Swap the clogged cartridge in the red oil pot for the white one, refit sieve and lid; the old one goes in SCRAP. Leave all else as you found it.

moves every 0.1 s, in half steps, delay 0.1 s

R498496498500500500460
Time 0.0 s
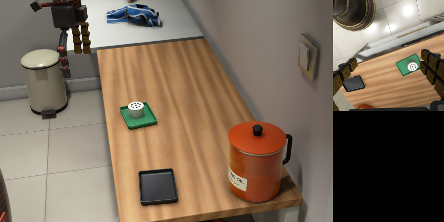C531 R436641550500600500514500599132e390498492

R504496494500500500460
R515496489500500500460
R533498480
R554498467500500500460
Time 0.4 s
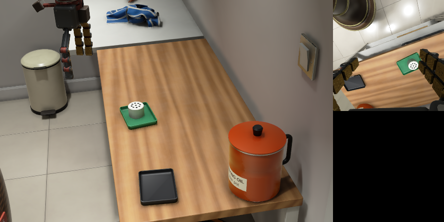C531 R438641549499600500514500599125e391499492

R575498456500500498460
R587498449500500498460
R593498445500500498460
R595498445500500498460
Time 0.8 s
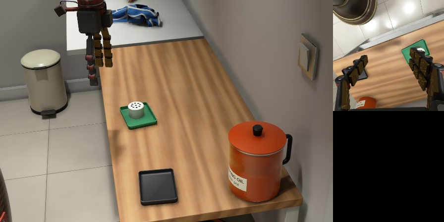C531 R455641540499600500514500599089e398500490

R595498445498500498466
R593498443
R593498443
R593498445
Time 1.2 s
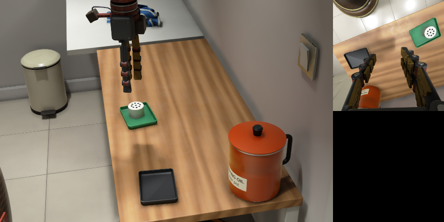C531 R476642528499600500514500599053e409503487

R595498445
R595498445
R593498445
R593496445
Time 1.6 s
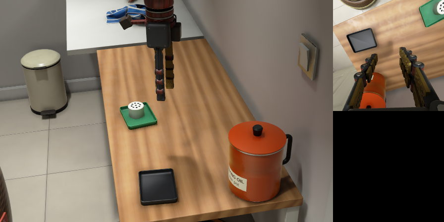C531 R497642517499600500514500599051e420508483

R593498445
R593498445
R593498445
R593498445
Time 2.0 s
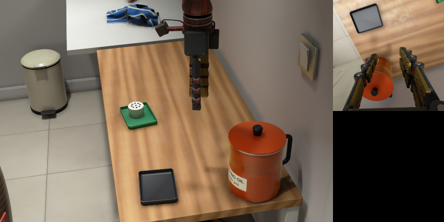C531 R518642505499600500514500599051e433515479

R593498445
R593498445
R587498449
R575498456
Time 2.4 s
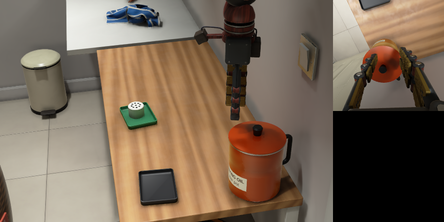C531 R539642494499600500513500599051e445526475

R556496467
R535496478
R517496487
hold
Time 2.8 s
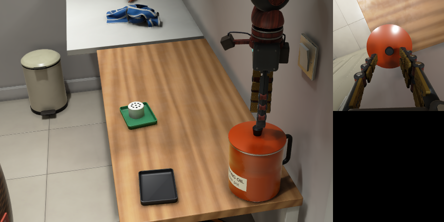C531 R551643488499600500513500599051e453535472

hold
hold
hold
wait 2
R496492498
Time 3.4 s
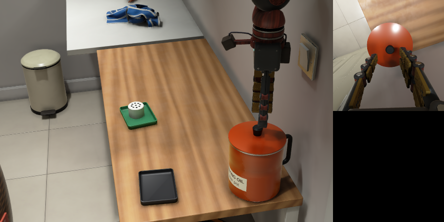C531 R551642488500600500513500599051e454535472

R494492498
hold
hold
hold
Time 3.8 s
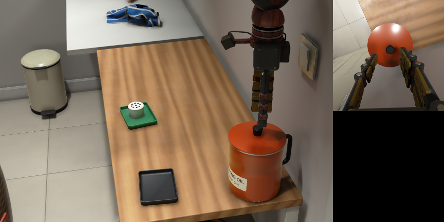C531 R551642487500600500513500599051e453535472

R496502502
R492510504
R490524505
R492532504
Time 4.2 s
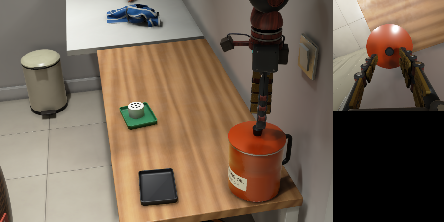C531 R550644488500600500514500599051e454535472

R494534502
R496528498502500500461
R498520498
R498512498
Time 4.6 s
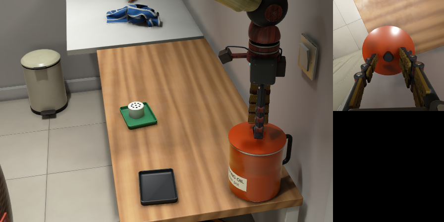C531 R549651489500600500514500599051e455538473

hold
R496498500
hold
hold
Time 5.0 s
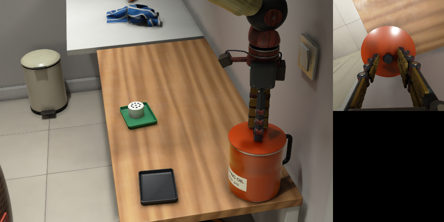C531 R549653489500600501514500599038e455539473

hold
hold
hold
hold
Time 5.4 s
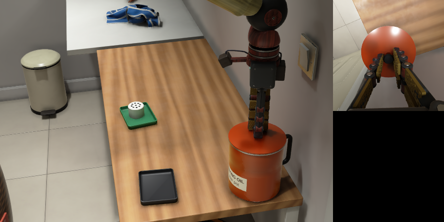C531 R549653489500600500514500599022e456539473

R498486498
R496474500
R486462507
R469460518
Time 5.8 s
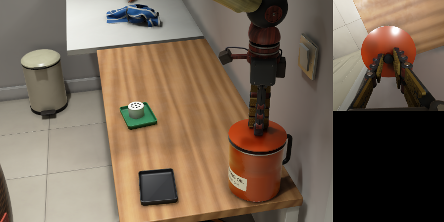C531 R549650489500600501514499599021e455538472

R448468535
R429478548
R419488558
R417494559
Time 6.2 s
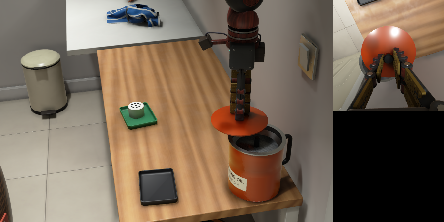C531 R537645498501600500514500599021e447529476

R415502559
R415508559
R417516557
R419524556
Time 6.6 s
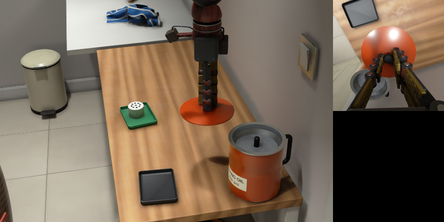C531 R519647511501600500514500599021e437521481

R423536554
R427548552
R435562544
R444574537
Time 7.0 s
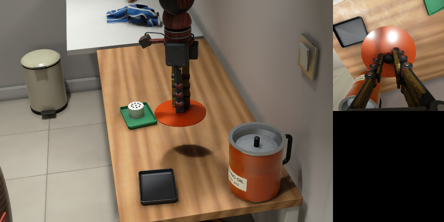C531 R503657523500600500514500599021e431519488

R456582528
R465588520
R477582513
R488570505
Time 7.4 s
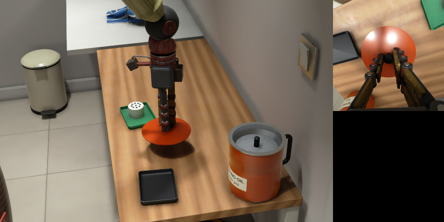C531 R495676529500600500514500599021e434527495

R494546500
R496526498
R498508498
hold
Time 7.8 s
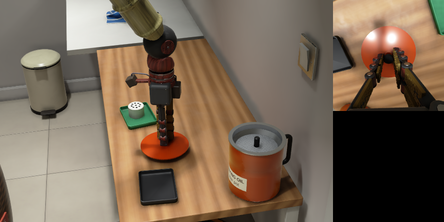C531 R494686529500600500514500599021e438534498

hold
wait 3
R498498498
R498502498
R498504498
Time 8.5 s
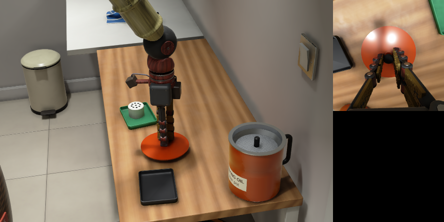C531 R494686529500600500514500599021e438535498

R498506500
R496506498
R496506498
R498496498
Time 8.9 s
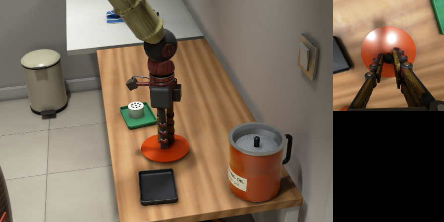C531 R494688529500600500514500599021e439536499

hold
hold
hold
hold
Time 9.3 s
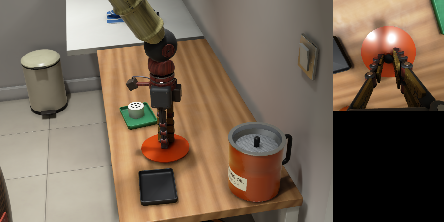C531 R494688529500600500514500599021e439536499

hold
R496496498500500500516
hold
hold
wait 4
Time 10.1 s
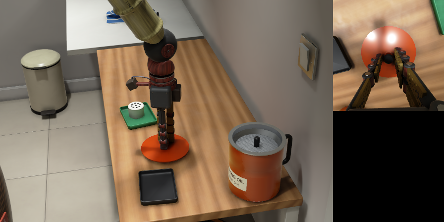C531 R494688529500600500514500599032e439536499

hold
R498492498
R498482498
R498466498500500500496
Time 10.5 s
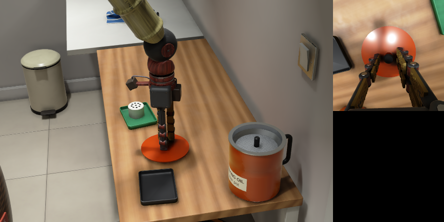C531 R494687529500600500514500599038e438536499

R500442498
R504420494
R515406487
R527404478
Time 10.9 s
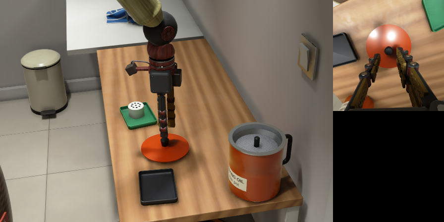C531 R495675529500600500514500599038e435528496

R544408466
R559422455
R569440446
R575456440
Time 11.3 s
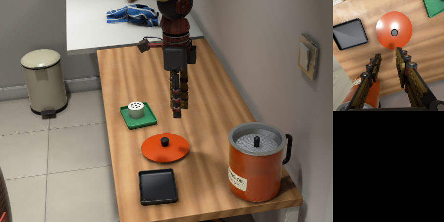C531 R506657521500600501514499599034e432521489

R580468438
R582478437
R582486435498500498500
R582494435
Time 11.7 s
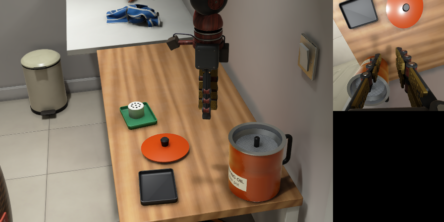C531 R524651508499600501514500599034e439524482

R582498435
R578502436
R569502444
R555502455
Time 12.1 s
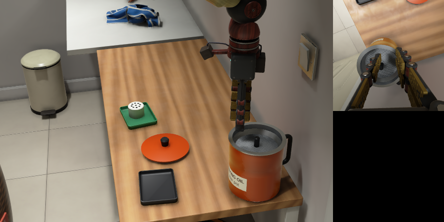C531 R542652494499600500514500599034e450532476

R536500470
R519498483
hold
hold
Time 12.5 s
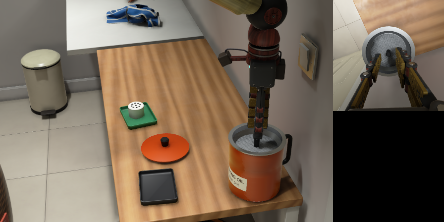C531 R549652489500600500514500599034e455538473

hold
R498498498
R498502498
R498510498
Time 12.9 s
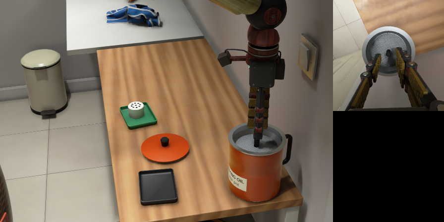C531 R549653489500600500514500599034e455539473

R498518498
R498526500
R498528500500498498466
R496524498
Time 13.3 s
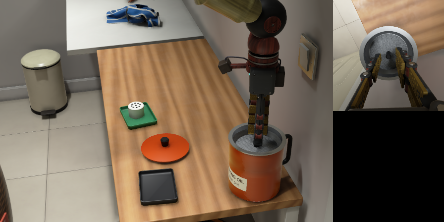C531 R549658489500600500513500599034e456541473

R496514498500500500500
R496504498
hold
hold
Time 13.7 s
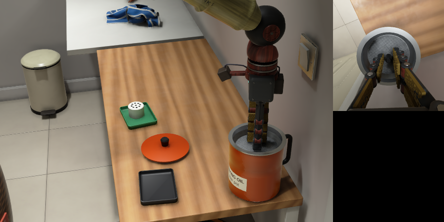C531 R549661489500600500513500599017e457543473

hold
R498484498
R498470498
R498448500
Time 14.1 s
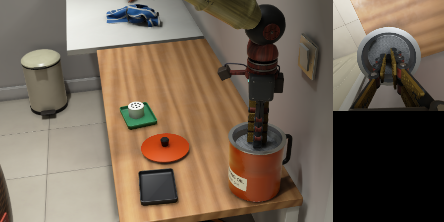C531 R549660489500600500513500599011e457543473

R494434506
R488426527
R481432553
R474448579
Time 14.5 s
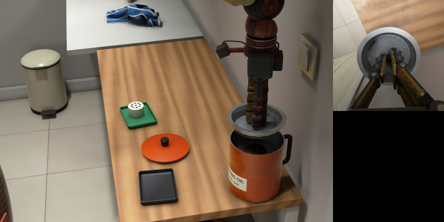C531 R548647493500600500513500599010e453536474

R469468594
R466492598
R469512594
R473542581
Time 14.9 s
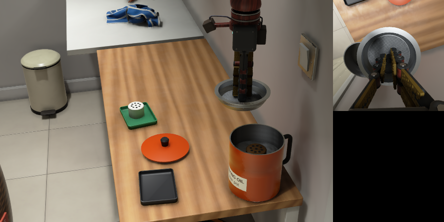C531 R542643513500600499513501599010e449533483

R476570565
R481592547
R486600533
R489602519
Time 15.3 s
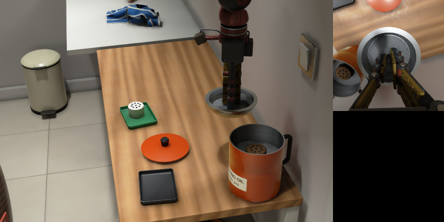C531 R538659527500600499513501599010e450540492

R491602512
R494594506
R496580502
R496556498
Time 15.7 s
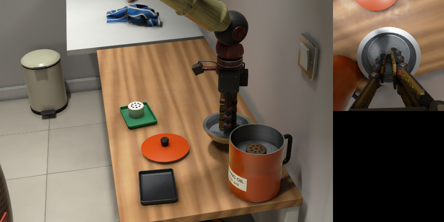C531 R537681530499600499513501599010e455553496

R496532496
R496510496
hold
hold
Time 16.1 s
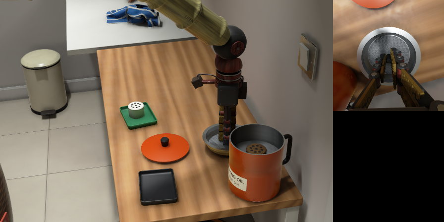C531 R537688530500600500513500599010e457559496

hold
R498504500
R498510500500500500516
R498514498
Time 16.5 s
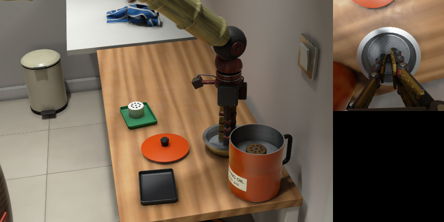C531 R537689530500600500513500599010e457559497

R500510498502500498500
R498504498
R496500498
hold
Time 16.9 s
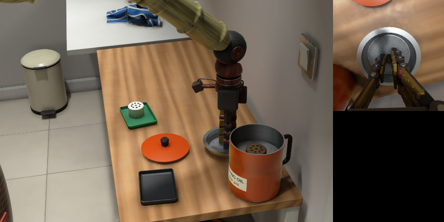C531 R537691530500600500513500599014e457561497

hold
hold
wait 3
R498486498
R498472498500500500535
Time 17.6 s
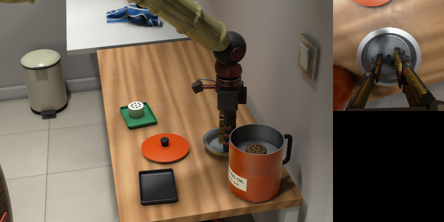C531 R537692530500600500513500599026e457561497

R498450500
R498432498
R500410496
R501398490
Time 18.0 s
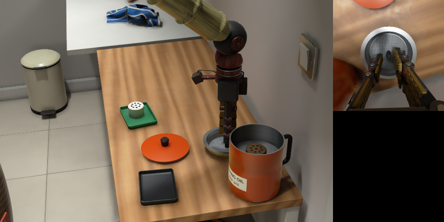C531 R537683530500600500513500599026e455555496

R503392482
R506396472
R510404459
R515416441
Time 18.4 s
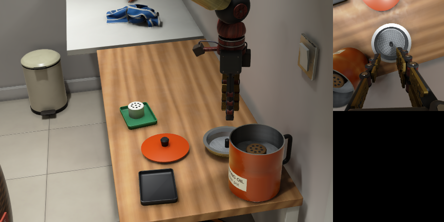C531 R538661526501600501513499599041e451542492

R520438423
R525462409
R528492401
R527512403
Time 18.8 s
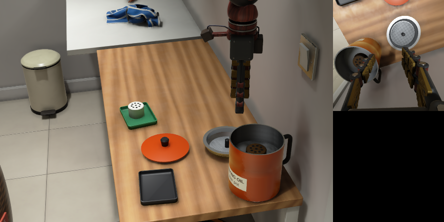C531 R543648511500600501513499599061e450536483

R523522415
R518522429
R511514451
R504508470
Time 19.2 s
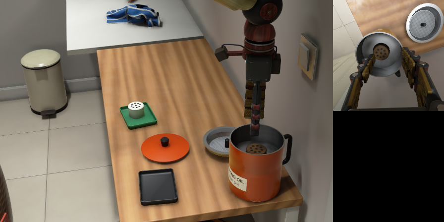C531 R548653493500600501513499599061e455539474

R501500486
R498498494
hold
hold
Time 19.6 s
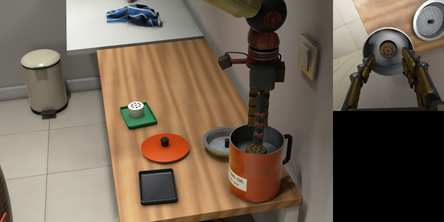C531 R549654489500600500513500599061e455540473

R496504500
R496514500
R496532498
R498542498498502500500
R496542498
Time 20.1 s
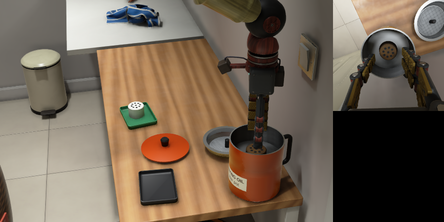C531 R549658489500600500513500599061e456542473

R496532500500500500474
R496522498
R496514496
R496506498
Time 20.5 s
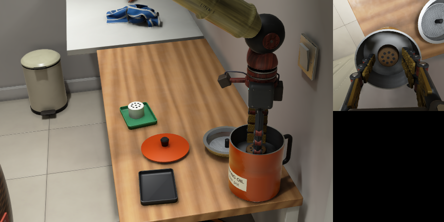C531 R549666489500600500514500599061e458546473

hold
R498496500
hold
hold
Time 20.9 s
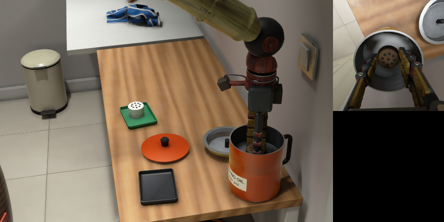C531 R549668489500600500514500599047e459547473

hold
hold
R498496498
R498492498
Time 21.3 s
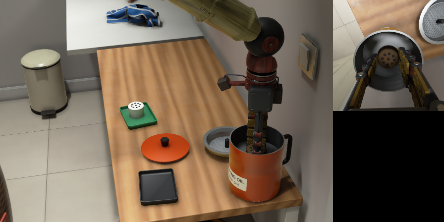C531 R549667489500600500514500599046e459547473

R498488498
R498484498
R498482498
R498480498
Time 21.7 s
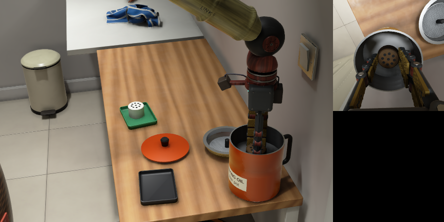C531 R549667489499600500514500599046e459546473

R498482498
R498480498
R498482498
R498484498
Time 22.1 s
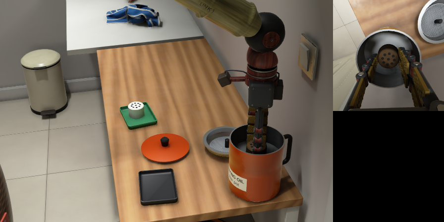C531 R549664489500600500514500599047e458545473

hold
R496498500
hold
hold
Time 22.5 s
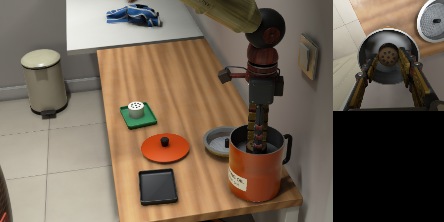C531 R549663489500600500514500599047e458544473

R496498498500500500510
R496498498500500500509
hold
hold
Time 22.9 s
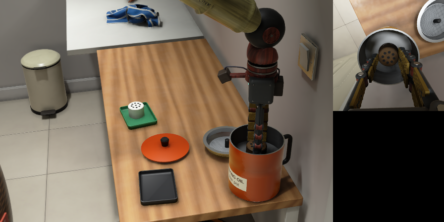C531 R549663489500600499514501599046e458544473

hold
hold
hold
hold
